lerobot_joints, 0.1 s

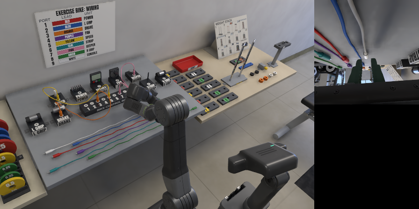R joints 4 30 88 -55 70 -69, 547 -243 35, -1 -77 -64, 100 -1 0, 19. Torso joints 220. Base. Camera -215 483 974, 54 -50 -68, -60 -79 12
{"j1.pos": 4.0, "j2.pos": 30.1, "j3.pos": 88.2, "j4.pos": -54.7, "j5.pos": 69.7, "j6.pos": -69.4, "grip.pos": 17, "t1.pos": 219.9, "forward.pos": 0.0, "left.pos": 0.0, "turn_left.pos": 0.0}

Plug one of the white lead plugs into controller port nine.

{"j1.pos": 5.7, "j2.pos": 31.4, "j3.pos": 88.3, "j4.pos": -55.5, "j5.pos": 68.0, "j6.pos": -68.8, "grip.pos": 17, "t1.pos": 219.9, "forward.pos": -0.1, "left.pos": 0.0, "turn_left.pos": 0.0}
